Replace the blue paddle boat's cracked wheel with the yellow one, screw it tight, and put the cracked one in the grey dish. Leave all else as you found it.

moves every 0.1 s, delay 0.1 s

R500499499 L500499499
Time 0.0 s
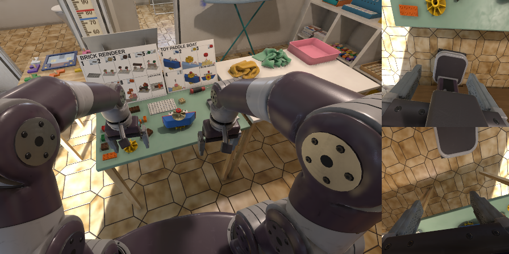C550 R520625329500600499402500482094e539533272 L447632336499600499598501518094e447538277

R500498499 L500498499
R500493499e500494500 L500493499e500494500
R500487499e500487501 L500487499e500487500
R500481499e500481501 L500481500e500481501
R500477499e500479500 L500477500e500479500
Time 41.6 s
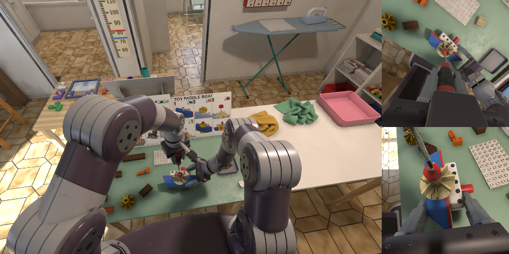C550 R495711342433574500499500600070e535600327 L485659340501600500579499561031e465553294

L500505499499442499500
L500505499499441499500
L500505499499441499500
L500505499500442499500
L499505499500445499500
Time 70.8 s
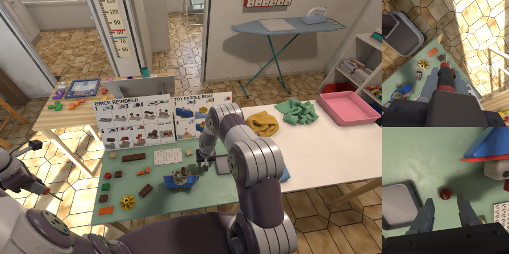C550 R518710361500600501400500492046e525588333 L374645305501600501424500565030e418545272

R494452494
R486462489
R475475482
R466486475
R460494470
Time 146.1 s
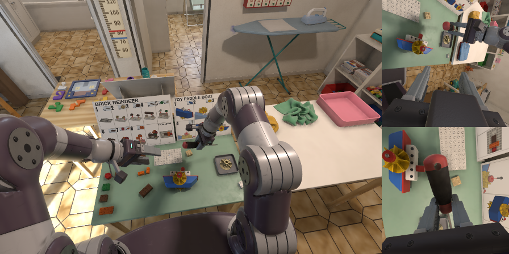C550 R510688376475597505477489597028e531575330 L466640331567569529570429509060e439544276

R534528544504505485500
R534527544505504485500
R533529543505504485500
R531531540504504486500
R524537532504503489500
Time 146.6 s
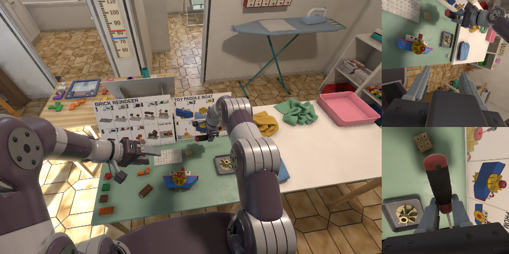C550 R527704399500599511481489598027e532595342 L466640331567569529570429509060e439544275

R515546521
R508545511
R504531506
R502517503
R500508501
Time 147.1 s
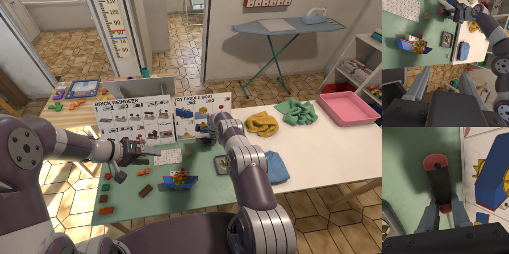C550 R533724407507599513482488598027e533622345 L466640331567569528570429509060e439544275

R500504499500500500517
hold
hold
hold
hold
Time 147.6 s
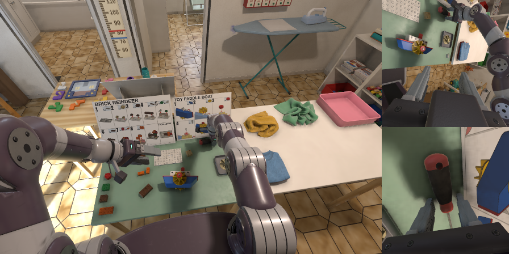C550 R534726408507599513482488598044e534626345 L466640331567569528570429509060e439544275

hold
R498481496
R497464494
R497455493
R497456491
R496456492
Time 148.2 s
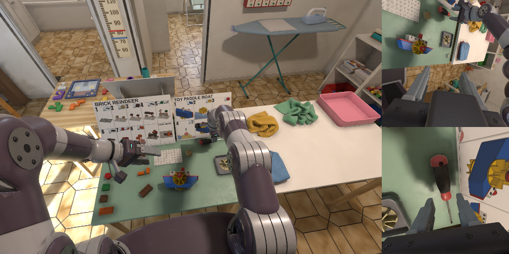C550 R533712406507599514482487598044e533611345 L466640331567569528570429509060e439544275

R496459493
R498473495
hold
hold
hold
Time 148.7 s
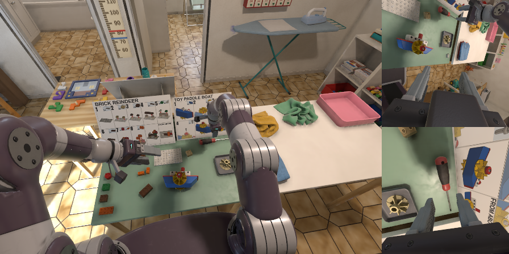C550 R532699404507599514482488598044e532596343 L466640331567569528570429509060e439544275

hold
hold
hold
hold
hold
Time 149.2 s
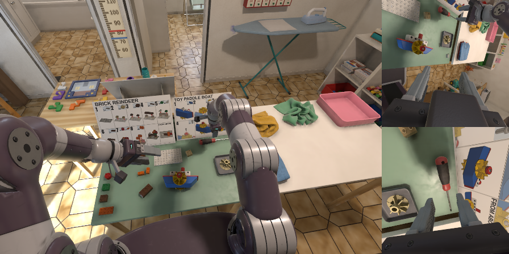C550 R532699404507599513482488598044e532596343 L466640331567569528570429509060e439544275

hold
hold
hold
hold
hold
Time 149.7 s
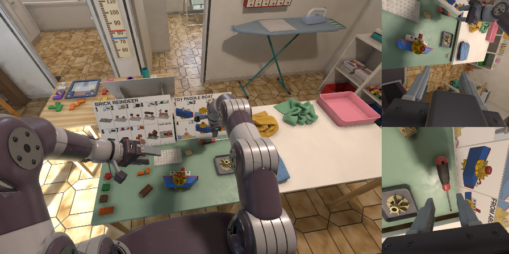C550 R532699404507599513482488598044e532596343 L466640331567569528570429509060e439544275

done
